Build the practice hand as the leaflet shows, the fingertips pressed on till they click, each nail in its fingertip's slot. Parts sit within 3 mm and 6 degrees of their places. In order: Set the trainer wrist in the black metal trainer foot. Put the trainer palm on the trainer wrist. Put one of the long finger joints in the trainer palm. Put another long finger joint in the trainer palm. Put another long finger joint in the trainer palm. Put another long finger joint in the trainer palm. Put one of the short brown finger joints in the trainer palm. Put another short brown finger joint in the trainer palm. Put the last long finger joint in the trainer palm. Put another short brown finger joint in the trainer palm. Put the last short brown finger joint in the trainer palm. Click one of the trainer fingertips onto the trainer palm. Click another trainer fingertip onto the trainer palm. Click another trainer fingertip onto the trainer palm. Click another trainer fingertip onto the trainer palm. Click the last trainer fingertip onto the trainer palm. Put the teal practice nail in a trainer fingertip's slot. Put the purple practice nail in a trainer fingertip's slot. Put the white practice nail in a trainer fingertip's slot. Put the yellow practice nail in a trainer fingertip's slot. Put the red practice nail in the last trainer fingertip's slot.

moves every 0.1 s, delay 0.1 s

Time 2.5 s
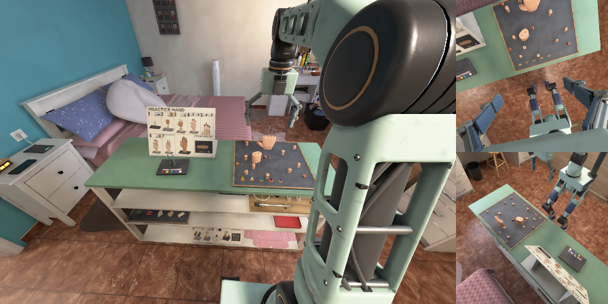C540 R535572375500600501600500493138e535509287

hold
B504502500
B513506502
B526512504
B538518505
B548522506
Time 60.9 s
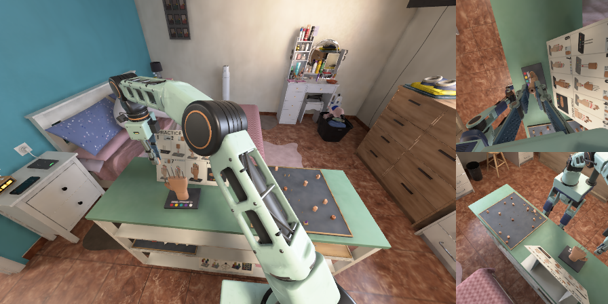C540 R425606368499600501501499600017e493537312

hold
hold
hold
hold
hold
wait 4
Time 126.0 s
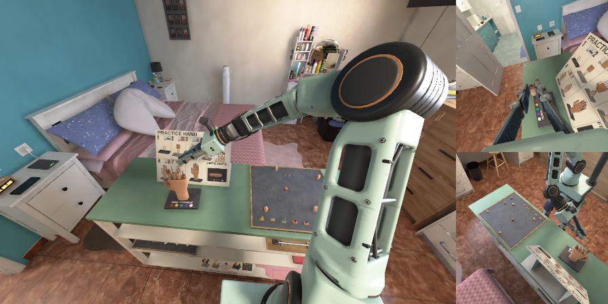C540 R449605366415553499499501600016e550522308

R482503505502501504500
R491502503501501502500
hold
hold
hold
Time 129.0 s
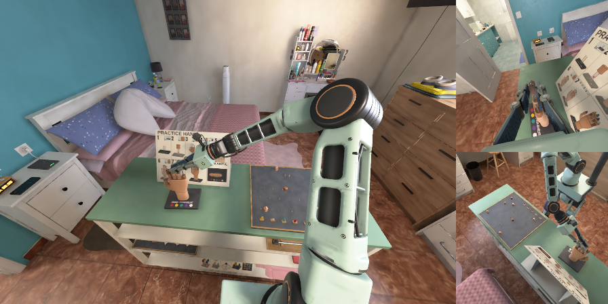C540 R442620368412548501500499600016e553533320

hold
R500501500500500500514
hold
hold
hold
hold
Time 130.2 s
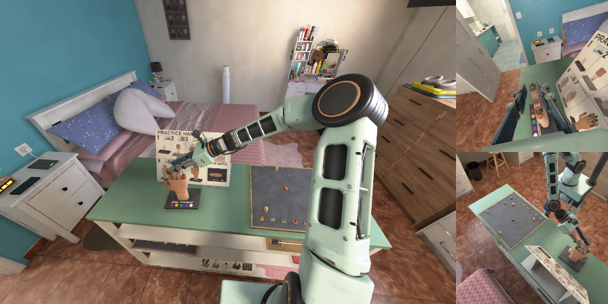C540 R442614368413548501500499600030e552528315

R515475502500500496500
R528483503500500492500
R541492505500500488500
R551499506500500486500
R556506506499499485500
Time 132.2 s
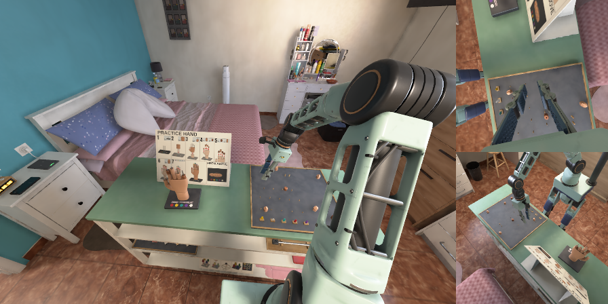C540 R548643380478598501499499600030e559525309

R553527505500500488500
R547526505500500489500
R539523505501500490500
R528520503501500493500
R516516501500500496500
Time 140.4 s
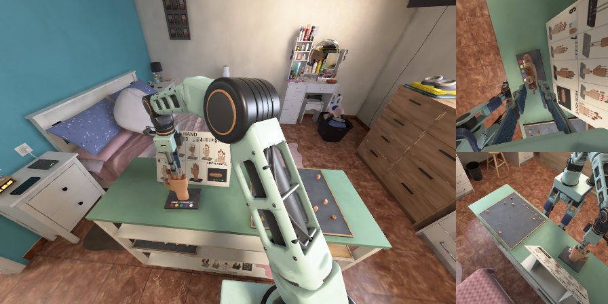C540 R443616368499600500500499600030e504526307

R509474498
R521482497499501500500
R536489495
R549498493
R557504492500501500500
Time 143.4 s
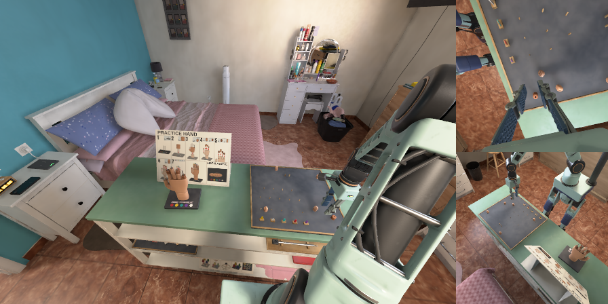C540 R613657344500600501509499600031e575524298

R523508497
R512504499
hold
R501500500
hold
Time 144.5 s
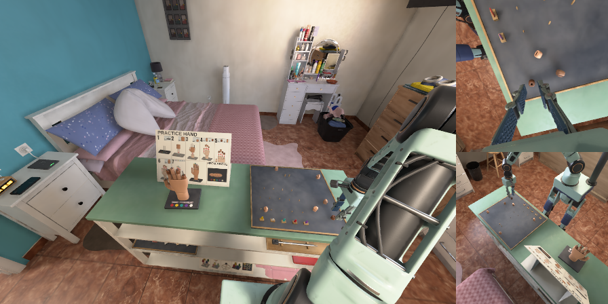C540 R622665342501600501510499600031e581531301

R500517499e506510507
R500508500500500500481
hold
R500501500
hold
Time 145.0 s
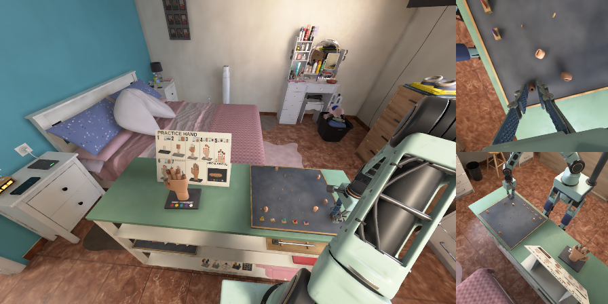C540 R622672342501600501510499599017e583534303

R500499500
R500494500
R500486500
R500478500
R498472501
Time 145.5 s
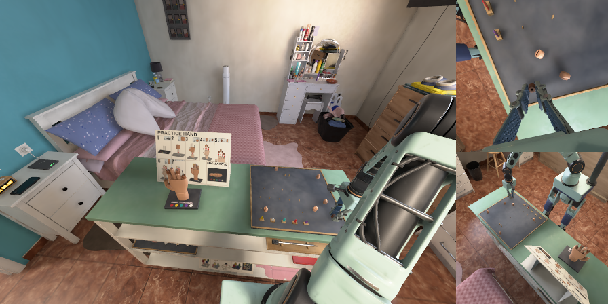C540 R622667342501600501510499599017e580530301

R489472502
R477473504
R464475506
R454477507500499501500
R449479508
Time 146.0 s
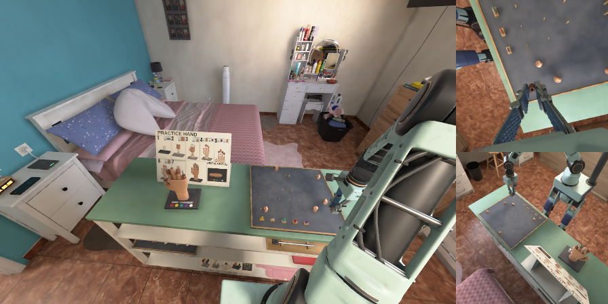C540 R610653344501600501510499600017e568519296

R447480508499499501500
R446480509
R446481509500499501500
R445480509500499501500
R446480508
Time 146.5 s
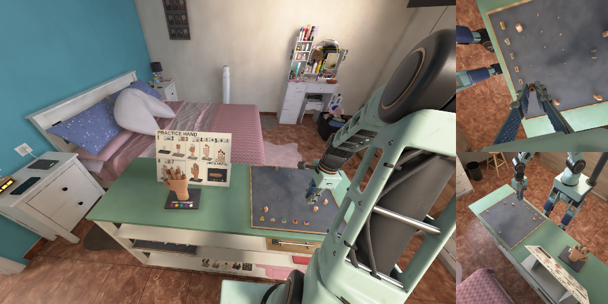C540 R580642349501600501508499600017e551511289

R447481508499499501500
R446481509
R446481509500499501500
R446481509500498501500
R446481509
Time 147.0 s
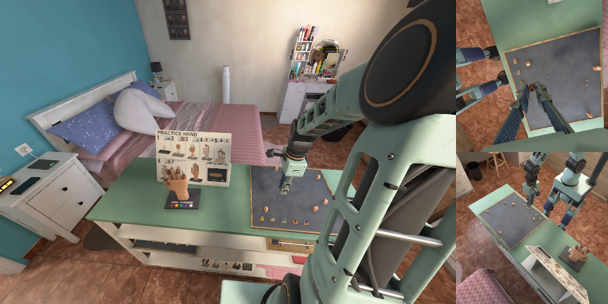C540 R550631353501600501506499600017e541507283

R446480509500499501500
R446481509500499501500
R445481509500499501500
R446481509
R446481509500499501500
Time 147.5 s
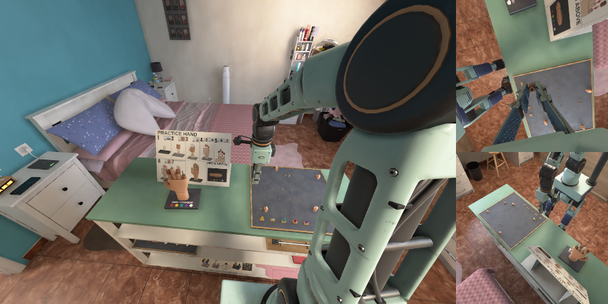C540 R517619358500600501504499600017e534507282

R445481509500498501500
R446482509
R445483509500499501500
R444485509500499501500
R443489509
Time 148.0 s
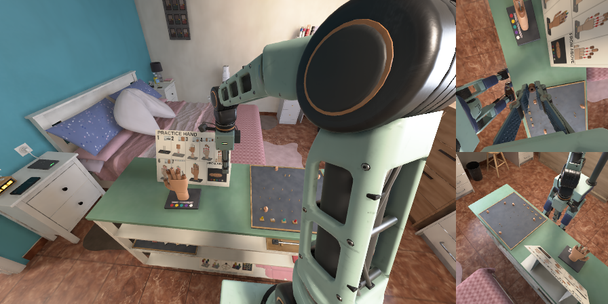C540 R490610362500600501502499600017e527510290

R443493509500499500500
R444497509
R444500508501499501500
R451503507
R460504506
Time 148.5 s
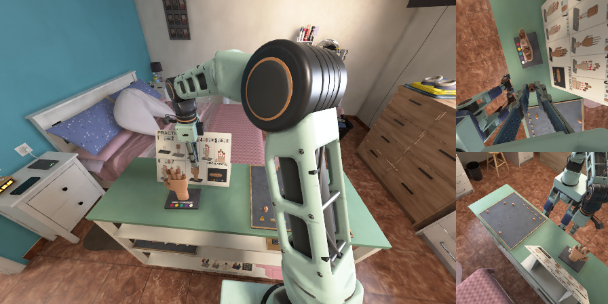C540 R459607366500600501500499600017e513519302

R473504505
R483502503
R493501501
R498500500500499500500
hold
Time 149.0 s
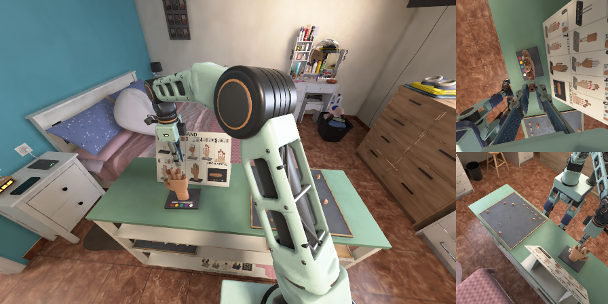C540 R448608368499600501500499600017e508523306

hold
hold
R501506500
R501512500
R501518499
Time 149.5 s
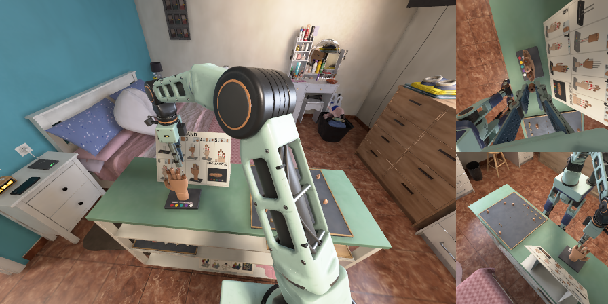C540 R448611368499600501500499600017e508524306

R500519499500499500500
R500516500
R500511500
R500509500
R500510500
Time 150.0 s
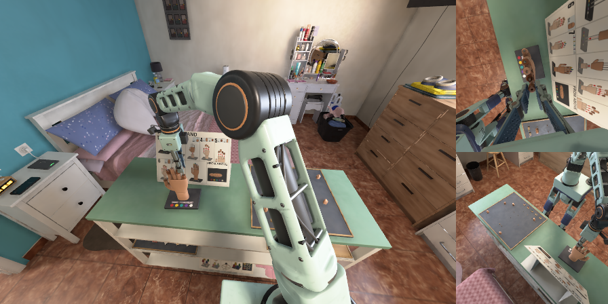C540 R448619368499600501499499600017e508525308

R500514500
R500516500
R500513500
R500508500
hold
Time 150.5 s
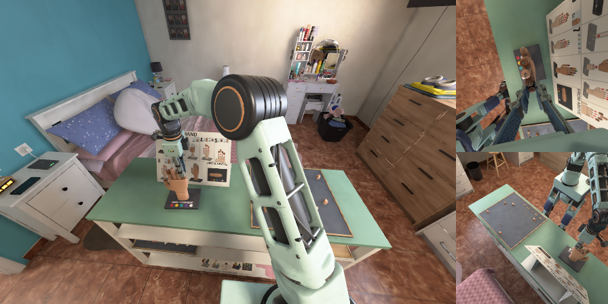C540 R448625368499600501499499600017e507527309

hold
R500500500500500500513
hold
hold
hold
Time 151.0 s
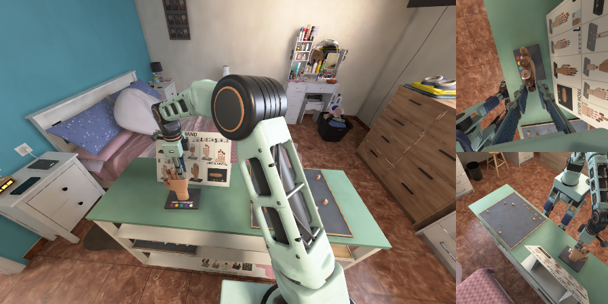C540 R448625368499600501499499600030e507526309

R500499500
R500494500
R500486500
R500474500
R500467500499500499500
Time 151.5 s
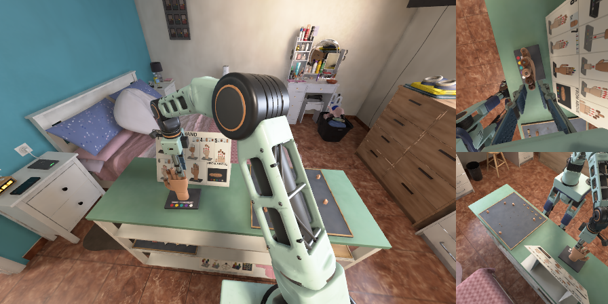C540 R448619368499600501499499600030e508525308

R501466501
R504473502
R514480506
R526487511
R539495516500499500500
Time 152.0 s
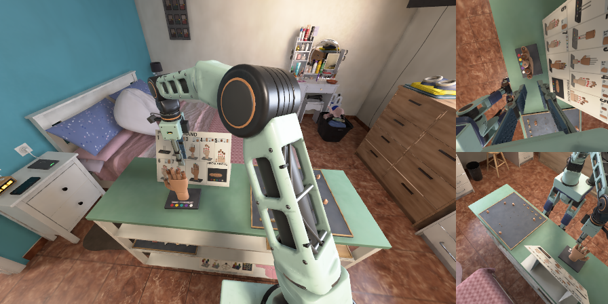C540 R454605371500600500499500600030e511522306

R548502519
R551508521499499500500
R552514521e517499504
R550519521500499500500
R549522520
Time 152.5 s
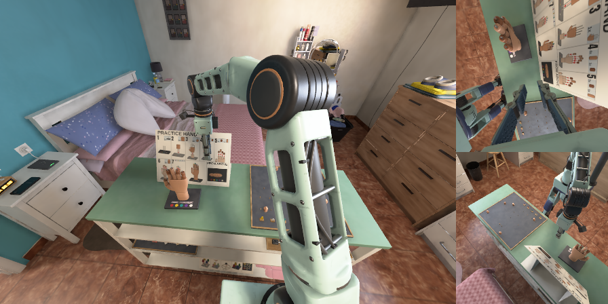C540 R484612383500600500496500600030e522521308

R549524519500499500500
R549525520500499499500
R549525520501499499500
R548525520501499500500
R548525519501499500500
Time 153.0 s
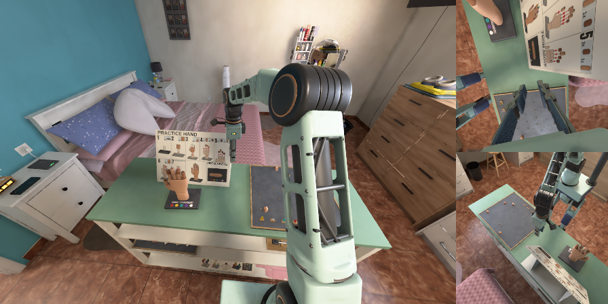C540 R509625393500600500495500600030e532525315

R549525520501499499500
R549525520501499499500
R549525519500499500500
R549526519500499500500
R549526520501499500500
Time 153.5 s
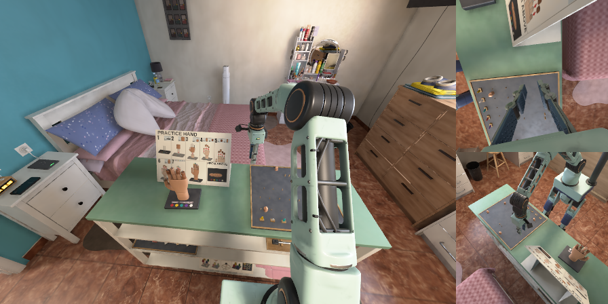C540 R535639404500600500493500600030e543536324

R548526520501498499500
R548525520
R548525520501499500500
R547525519
R540522517501499499500
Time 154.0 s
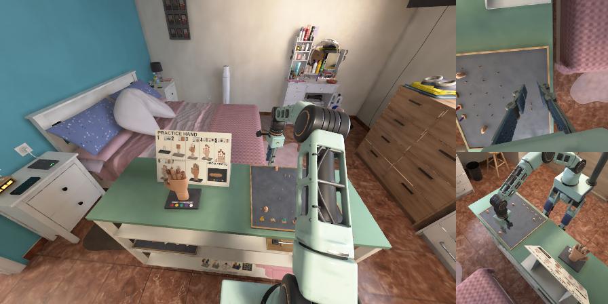C540 R562652415500600500490500600030e555553333

R533518514501499499500
R523512510
R514507505
R506503503
hold
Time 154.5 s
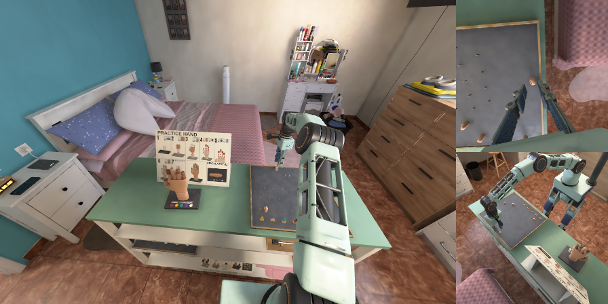C540 R573659420500600501490500599030e560564337

hold
hold
hold
R500506501
R500513501
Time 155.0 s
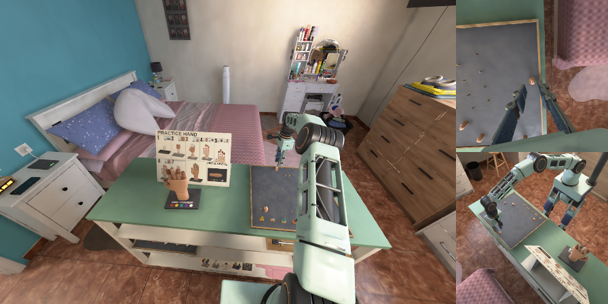C540 R574659420501600501490499599030e560564337

R500521501500499501500
R500524500
R500524499
R500518500
R499511500
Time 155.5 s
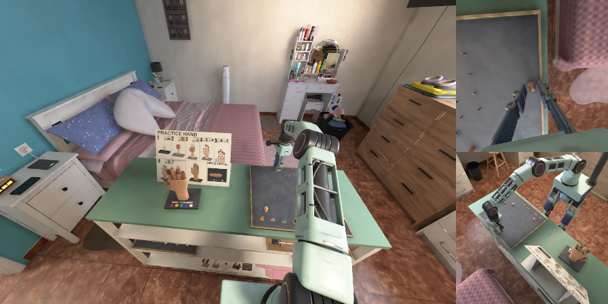C540 R574671420500600501489499599030e560571339

R500505500501500500470
R500505500500500500500
hold
hold
R500504497
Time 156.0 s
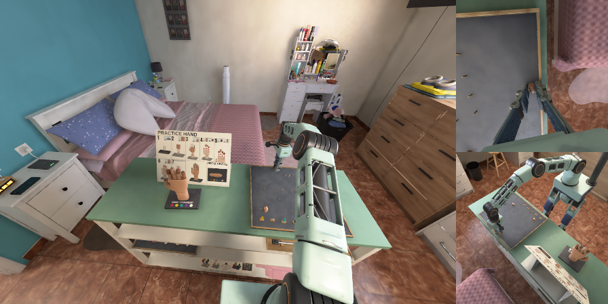C540 R573671421500600502489498599017e560571339

hold
R500503497
R500497498
R500489498
R500477500
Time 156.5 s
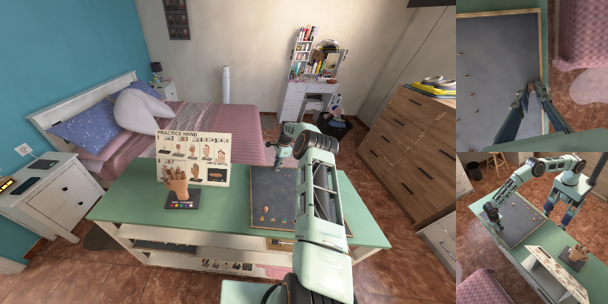C540 R573669420500600501489499599017e560569338

R497470499
R488470496
R476471492
R462472487499501500500
R453473484499502500500
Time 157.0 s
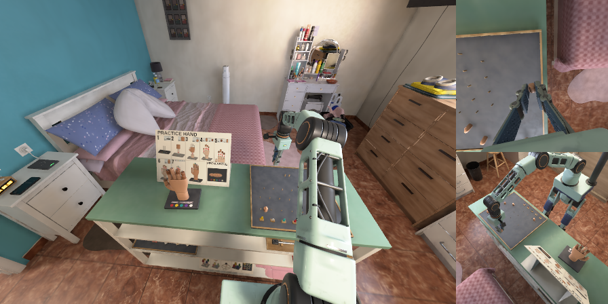C540 R563653417500600501489499599017e556554334

R449475482
R447476482
R448478482499501501500
R447478482
R448477482499501500500
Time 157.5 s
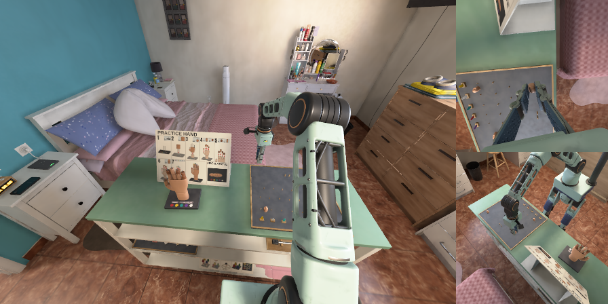C540 R534641407500600501491499600017e543537325

R448477482499502500500
R448478482
R448478482
R447477482500501500500
R448478482
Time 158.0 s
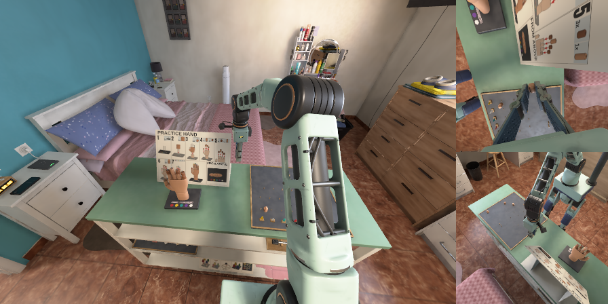C540 R502627395500600501494499600017e531528317

R447477482500501501500
R449478482499501501500
R448477482499501500500
R448478483500501500500
R446478482500501500500
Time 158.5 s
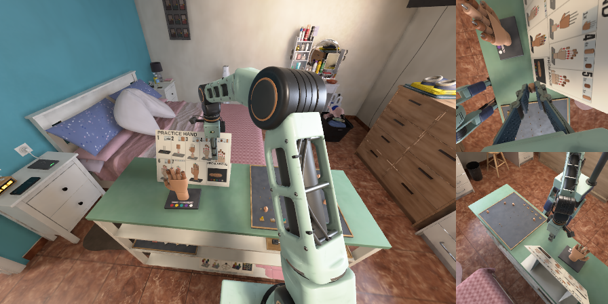C540 R474614385500600501496499600017e519525312

R447480482
R445483482500501501500
R445487481
R445492481500501500500
R445497481
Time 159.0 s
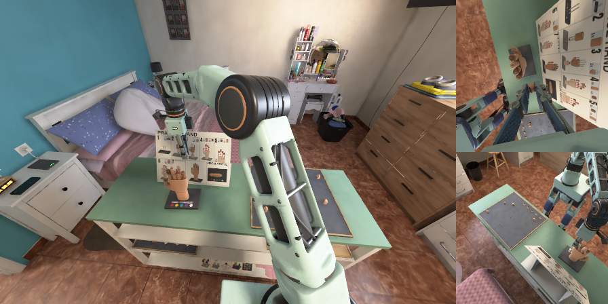C540 R446607376500600501498499600017e505528310

R449501483
R458503486500501501500
R470508489
R480515493
R490524497
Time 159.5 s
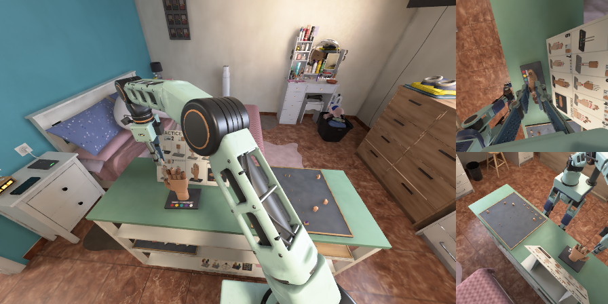C540 R426610368500600501499499600017e492536311

R496531499
R500527500
R501518500
R500508500
hold
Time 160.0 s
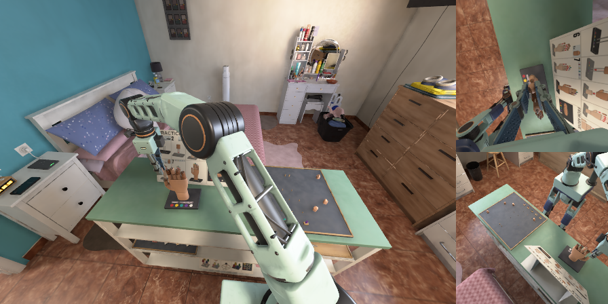C540 R425622368499600501499499600017e492538312

hold
hold
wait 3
R501506500
R501513500
R501518501500501500500
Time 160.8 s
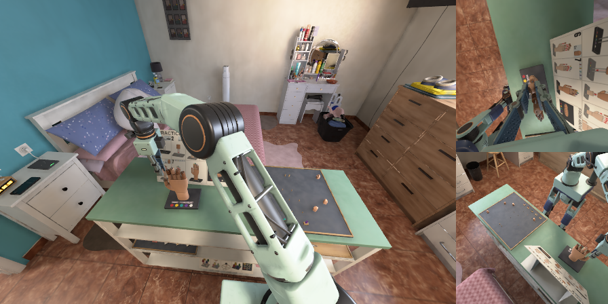C540 R425624368499600501499499600017e491538312

R501519500
R501515500
R500509500
R500506500
R500505500
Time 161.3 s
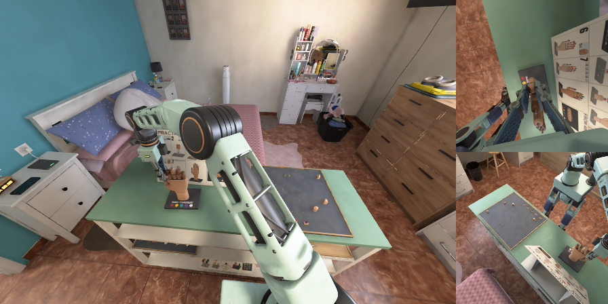C540 R425632368499600501500499600017e491540313

R500503500
hold
hold
R501505500
R501509500
R502511500
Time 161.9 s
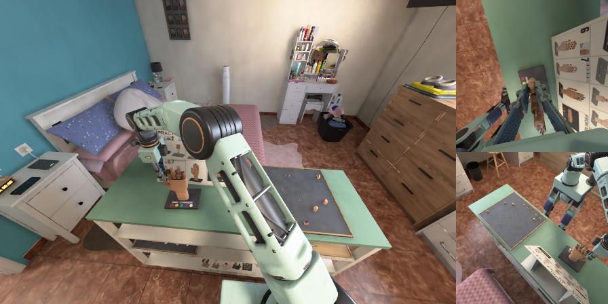C540 R425633368499600501500499600017e491540314

R503513500
hold
hold
hold
R502504500
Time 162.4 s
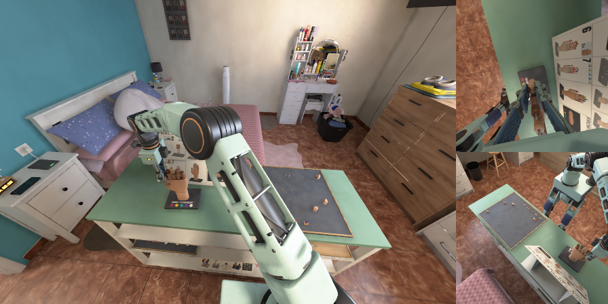C540 R425634368498600501500499600017e491541314

R501501500500500499513
R501500500500500499500
hold
hold
R499498500
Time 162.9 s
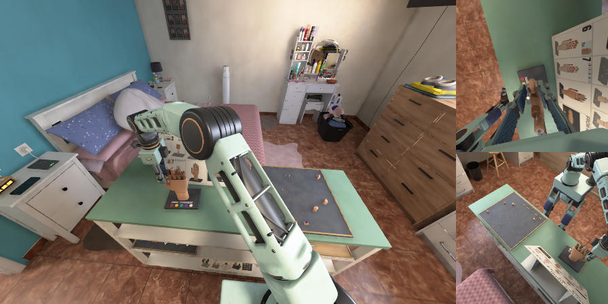C540 R425634368499600501500499600030e491540314

R499493500
R500485500
R500473500
R500463500499500500500
R500457500499500499500
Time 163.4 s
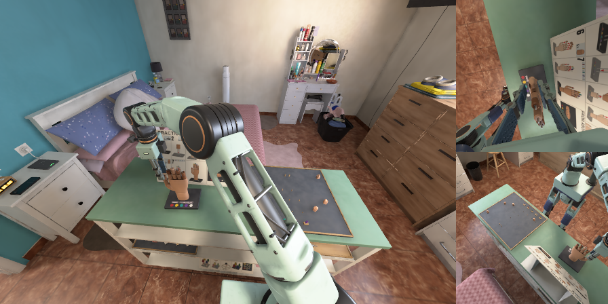C540 R425620368499600500500500600030e492538312

R500458501
R503466500500501500500
R509474500499503500500
R523483500499507499500
R536491499500511499500
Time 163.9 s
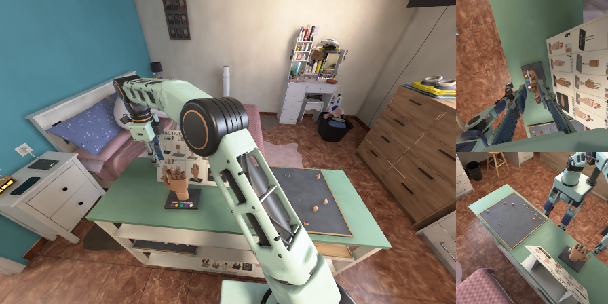C540 R430606368500600500505500600030e495533309

R548498498500514500500
R555502498500516500500
R557507498499518500500
R559511498499518500500
R558514499500517500500
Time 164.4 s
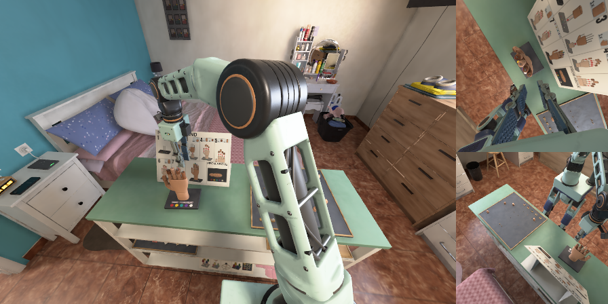C540 R460608367499600500535500594030e513518300

R556516498500517499500
R556516498500517499500
R557517498500517499500
R556517498499517500500
R555517498499517500500
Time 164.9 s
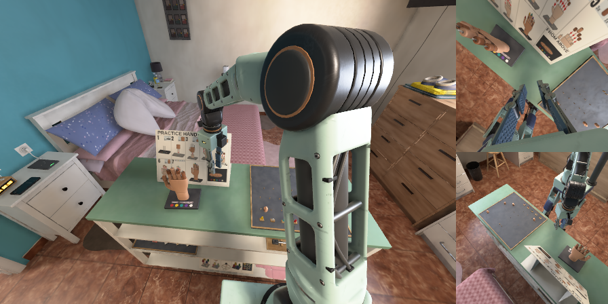C540 R491618366499600500564500577030e524512294

R555517498500517499500
R556517498500516499500
R556517498500517499500
R555517498500517499500
R556518498500517499500
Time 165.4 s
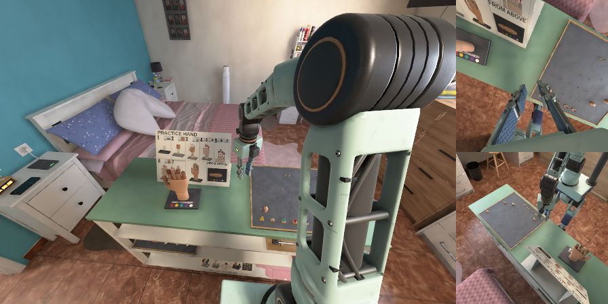C540 R522627365500600500585500552030e532511292

R557518498500517500500e510503506
R555517498500516500500
R555517498500516499500
R556518498500517499500
R556518498501517499500
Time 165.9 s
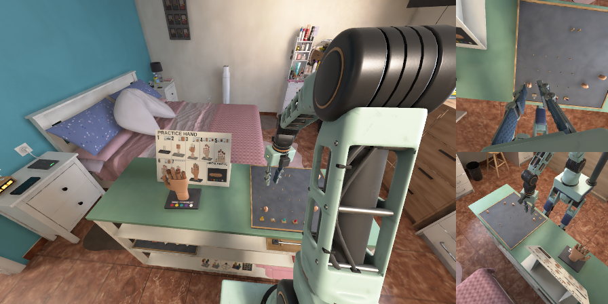C540 R553637365499600500597501523030e539513298

R557518498501517499500
R557517498500517499500
R556517498500517500500
R556518498501517500500
R556518498501517499500
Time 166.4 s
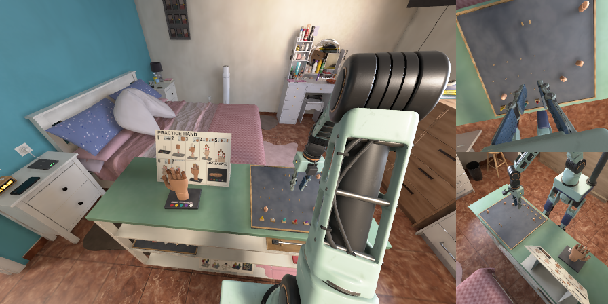C540 R585647364499600501599501490030e551521306

R555517498500517499500
R555517498500517499500
R555517498501517499500
R547515499501514499500
R538512499500511500500
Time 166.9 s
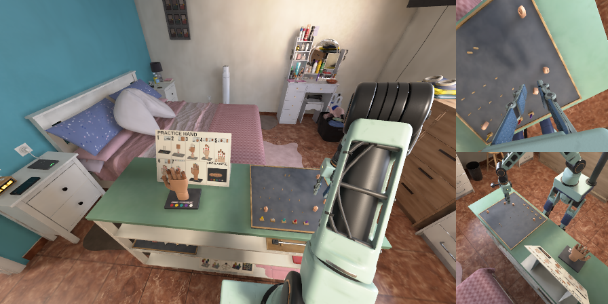C540 R616657363499600501591501458030e566532314

R527508499500508500500
R517505499501505499500
R507502500
hold
hold
